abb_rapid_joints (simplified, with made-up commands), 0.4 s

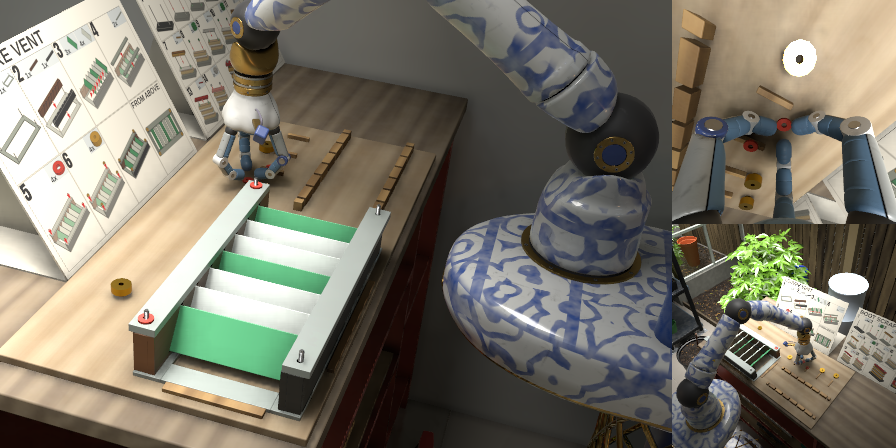R joints -5 49 -27 86 26 51 -31, 580 -118 23, 0 0 -100, 100 0 0, 20, tips 0 -18 133, 16 9 133, -15 9 132. Torso joints 536. Camera 147 1092 707, 19 -84 -51, -96 -28 9
MoveAbsJ [-5.2,49.3,-27.3,86.0,26.4,51.1,-30.6], v10, fine, tool0;
g_MoveTo 19.6;
Set_thumb [0.0,-17.7,132.7];
Set_index [15.7,8.6,133.1];
Set_middle [-15.5,8.8,132.5];
Set_torso [535.9];

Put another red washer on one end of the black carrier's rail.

MoveAbsJ [-5.0,49.8,-27.0,86.0,26.6,50.5,-30.7], v20, fine, tool0;
g_MoveTo 19.3;
Set_thumb [0.0,-17.4,132.7];
Set_index [15.8,8.7,133.1];
Set_middle [-16.1,8.3,132.4];
